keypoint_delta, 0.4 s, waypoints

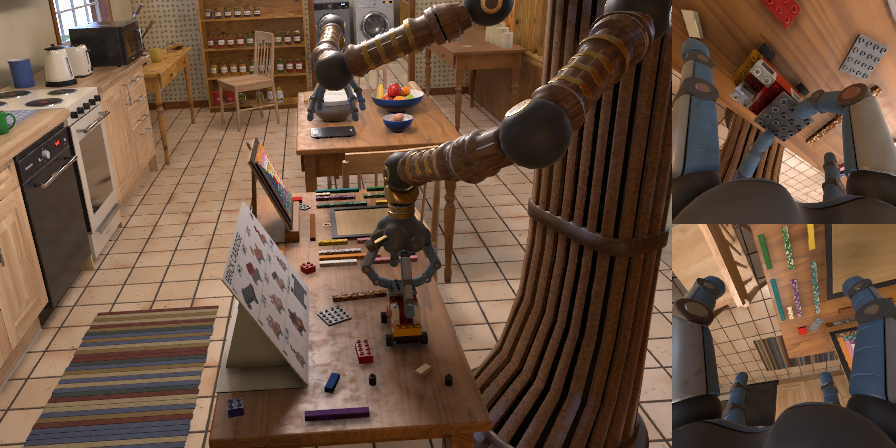R -18 523 2236, 0 100 0, -83 0 -56, 195, tips 0 -110 179, 109 0 179, 0 109 179, -109 0 179. L 121 729 1327, -1 100 0, -100 -1 -6, 48, tips 0 33 163, 127 0 173, 0 -34 165, -121 0 175. Base. Camera 1598, -2 39 92, 100 4 0

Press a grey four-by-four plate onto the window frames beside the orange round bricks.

R500500500t500500500i500500500m500500500r500500500 L499502500517500502487499499t500495498i503500498m500508496r500500500 B500500500
